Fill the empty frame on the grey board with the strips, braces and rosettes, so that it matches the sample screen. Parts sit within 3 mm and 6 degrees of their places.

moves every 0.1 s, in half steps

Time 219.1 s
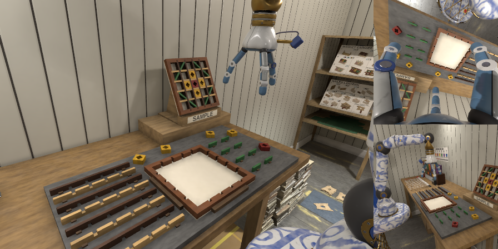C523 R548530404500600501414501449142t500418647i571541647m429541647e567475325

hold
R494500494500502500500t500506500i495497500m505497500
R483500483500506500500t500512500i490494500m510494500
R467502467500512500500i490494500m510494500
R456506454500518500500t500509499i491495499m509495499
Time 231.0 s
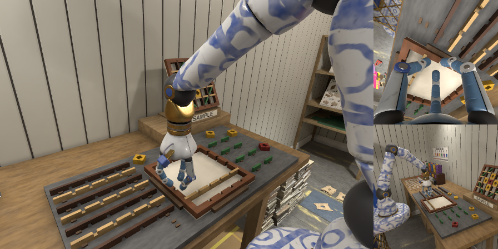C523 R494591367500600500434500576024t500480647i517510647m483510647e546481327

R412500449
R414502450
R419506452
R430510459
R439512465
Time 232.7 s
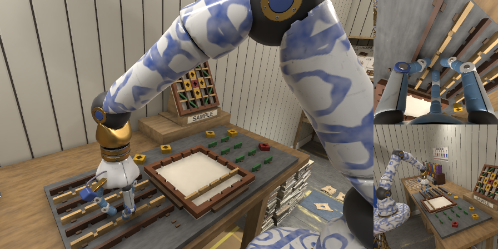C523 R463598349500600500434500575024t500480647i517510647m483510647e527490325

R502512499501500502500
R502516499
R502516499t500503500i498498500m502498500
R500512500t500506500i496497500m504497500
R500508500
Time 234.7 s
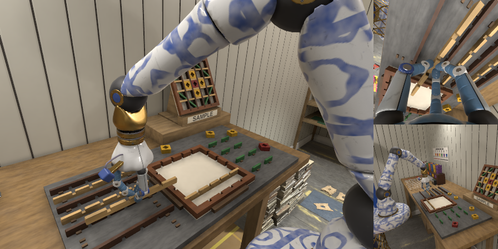C523 R472590356499600500434499575002t500487646i503505645m493505644e534486326

R575488562
R581494567497500497500
R582496568
R582498568499500496500
R579500565499500496500
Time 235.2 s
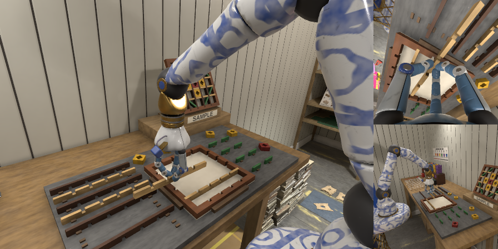C523 R494589375501600497434503575002t500487646i503505645m493505644e544482331

R578502564
R575504562499500498500
R566508555499500496500
R557512547498500494500
R543516536
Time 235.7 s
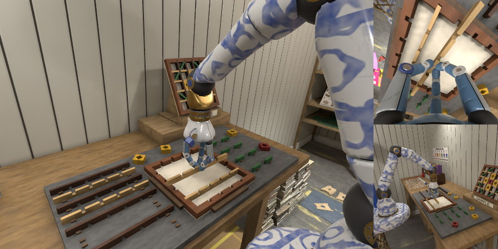C523 R512591390504600496434506575002t500487646i503505645m493505644e548483337

R531520527
R518520515e489508510
R506518504
R500510500
hold
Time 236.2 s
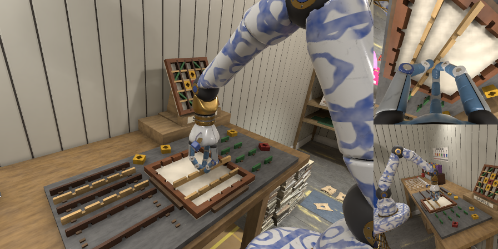C523 R515596393504600496434506575002t500487646i503505645m493505644e547484340

hold
hold
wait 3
R500504500496496501500
R500508500495492504500
R500508500497494503500
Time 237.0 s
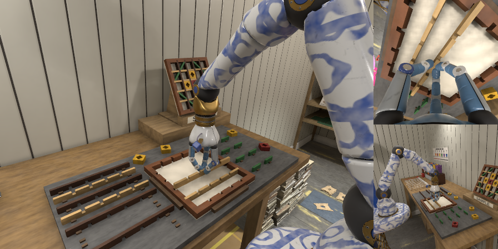C523 R515597393503600494432507573002t500487646i503505645m493505644e547485341

R499506498
R498504501
R497502503
R497502503
R497500503
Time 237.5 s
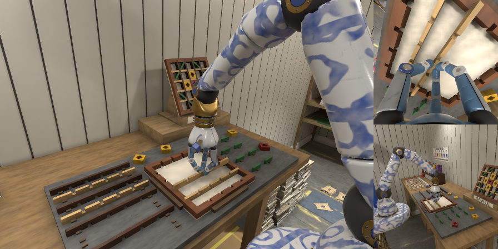C523 R515598393503600494431507572002t500487646i503505645m493505644e546485342

R501500502501500502500
R502502499504500505500
R502502499
R502502499503500501500
hold
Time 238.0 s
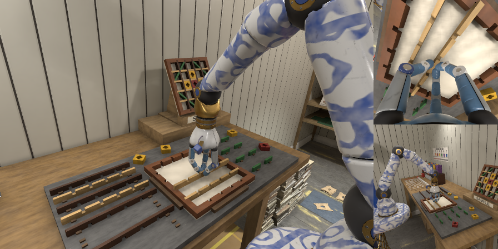C523 R515598393501600496431504572002t500487646i503505645m493505644e547485342

hold
hold
R500504500
R500508500t500517491i482487485m518489487
R500510500501500502500t500506497i493495495m506496496
R500510500t500499500i501500500m499500500
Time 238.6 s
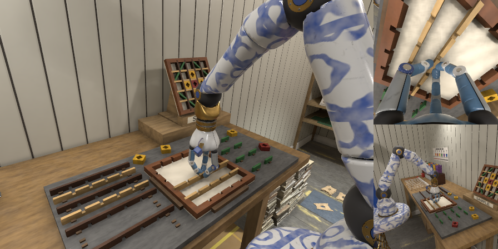C523 R515600393500600496431503572003t500487646i503505645m493505644e547485342

R500510500t500499500i501501500m499501500
R500510500t500501500i499500500m501500500
Rt500501499i500500499m500500499
Rt500497499i502501499m498501499
Rt500493499i511504500m494503500
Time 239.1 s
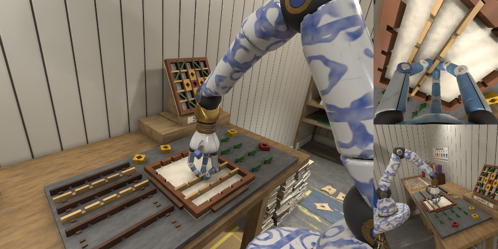C523 R515602393500600496431503572009t500483646i506507645m490507644e546486343

Rt500492500i512504501m493503502
Rt500496500m494503502
R499496498t500500501m496502502
R499484498i502500500
R497470499
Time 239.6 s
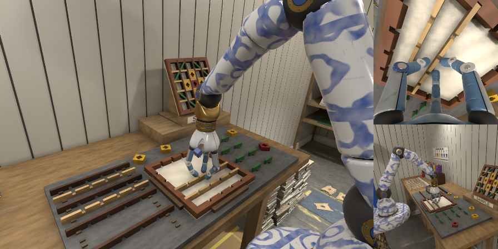C523 R515599393500600496431503572025t500479647i517511646m483510646e547485342

R485464495502500499500t500502500m499500500
R470466487t500501500
R448470478500502500500
R432478471500502500500
R417486464
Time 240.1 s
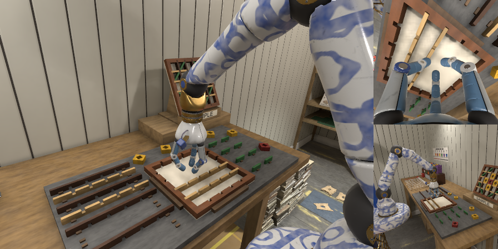C523 R502591387500600497432502573024t500480647i517510646m483510646e546484337

R406492462502502499500
R403496460
R402500458501502502500
R402500458501502502500
R403500460
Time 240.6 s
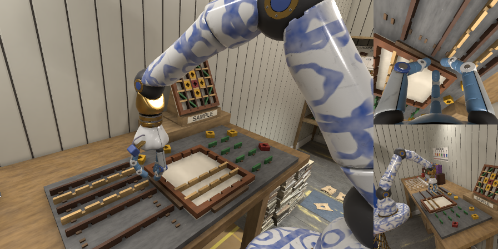C523 R475591376501600498433502574024t500480647i517510646m483510646e534489335

R407502461503502501500
R410506462503504501500
R420508465
R432512471
R450516480
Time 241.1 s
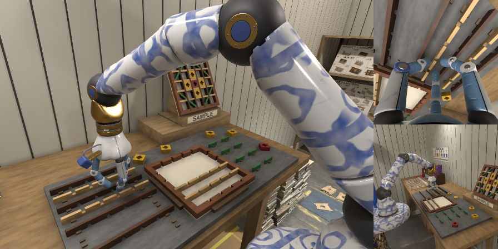C523 R454593366501600499435501576024t500480647i517510646m483510646e520498333

R462520484501500502500
R478520491
R493518498
R500510500
hold
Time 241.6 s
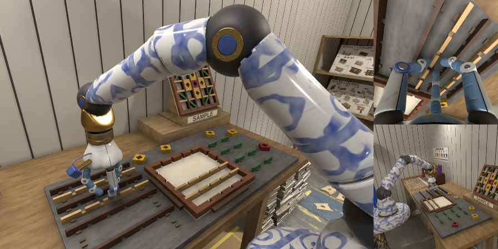C523 R449597364500600500435501576024t500480647i517510646m483510646e516502333

hold
hold
hold
R501506502503500501500
R501514502
R502518499
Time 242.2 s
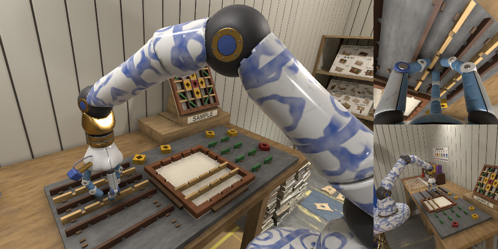C523 R450599365500600501435499576024t500480647i517510646m483510646e516502332

R502520499t500503500i498499500m502499500
R500514500t500505500i497498500m504498500
R500508500t500505500i497498500
R501504502t500505500i496498500m504498500
Rt500505500i496498500m504497500
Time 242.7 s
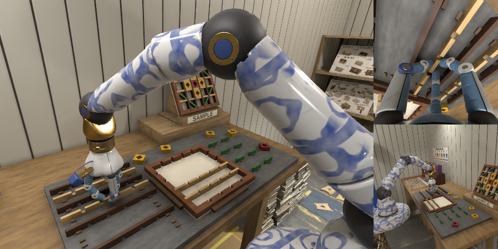C523 R450602365500600501435499576015t500485647i514508646m487508647e515503333

R500500500t500506500i496498500m504497500
Rt500500499i496497500m504497500
Ri496497500m505497500
Ri496496500m505496500
Rt500502499i499499499m501498499
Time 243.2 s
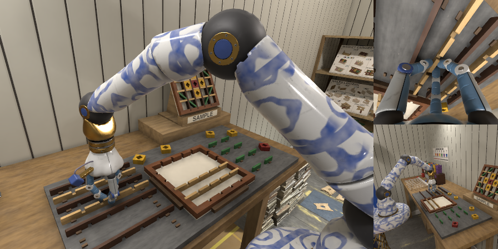C523 R450602365500600501435499576009t500484647i509506647m491506648e515503333

R500498500t500511495i490493493m510493493
R500484500t500520490i480488485m520488484
R503468501t500525485i475484478m526484477
R508458504t500524486i477485480m524484479
R516456509
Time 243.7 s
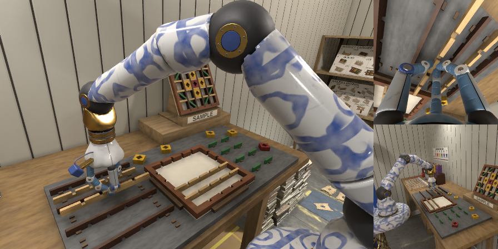C523 R451595365500600501435499576002t500487646i505505644m495505645e517501332

R535464521
R557472535497500499500
R574478548
R585486553497500497500
R590492555
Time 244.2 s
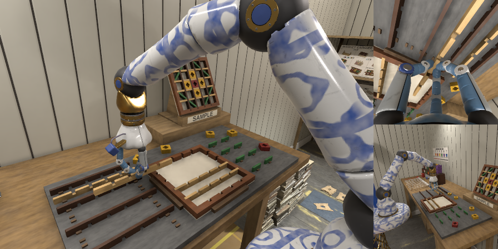C523 R467590375500600499435501576002t500487646i505505644m495505645e528493335

R590496557499500496500
R590498557499500496500
R590500555497500497500
R589502553
R585504553
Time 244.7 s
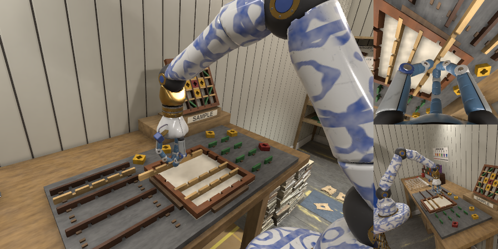C523 R494590392502600497435503576002t500487646i505505644m495505645e539488341

R574506548499500496500
R563512539496500495500e508504516
R549518529
R535520521
R519520512
